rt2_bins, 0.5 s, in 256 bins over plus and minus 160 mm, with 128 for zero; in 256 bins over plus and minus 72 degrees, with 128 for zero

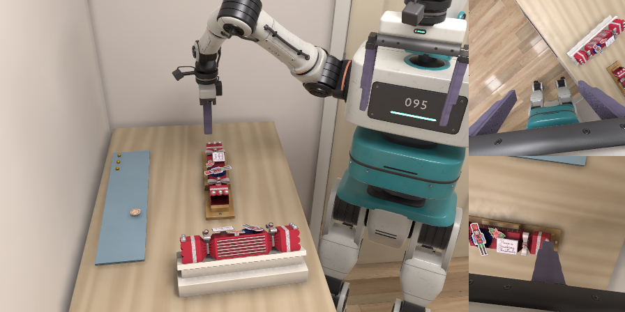R 67 -582 117, 0 0 -100, -86 -50 0, 0. L 372 -13 459, 0 0 -100, 0 -100 0, 128. Base. Camera 1179 25 856, -76 -35 -55, -42 91 0

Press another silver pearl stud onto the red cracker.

0 128 136 203 128 128 128 175 128 128 128 128 128 128 0 128 128 128
